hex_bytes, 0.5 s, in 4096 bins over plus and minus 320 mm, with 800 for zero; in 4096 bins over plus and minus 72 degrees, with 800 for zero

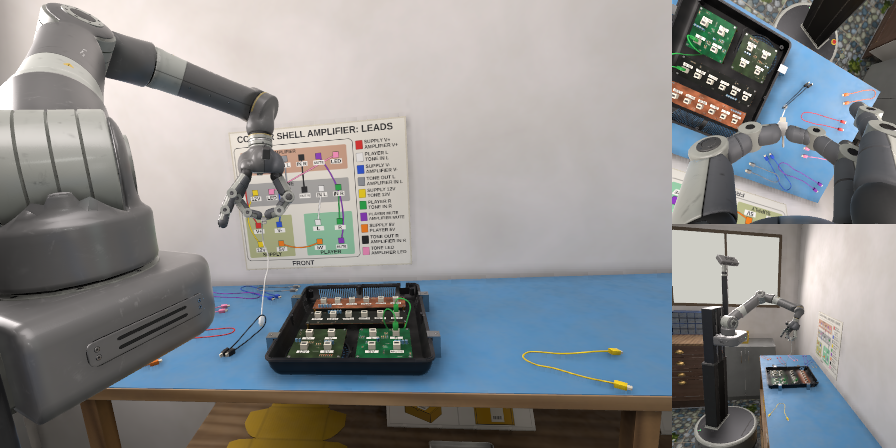R -191 145 892, -2 96 -28, -96 -10 -27, 4, tips 0 -16 158, 30 94 176, 0 12 160, -30 94 176. Base. Camera 437, -2 19 98, 100 8 0

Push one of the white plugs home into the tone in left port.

7618837EE800800800FFF800800800800800800800800800800800800800800800
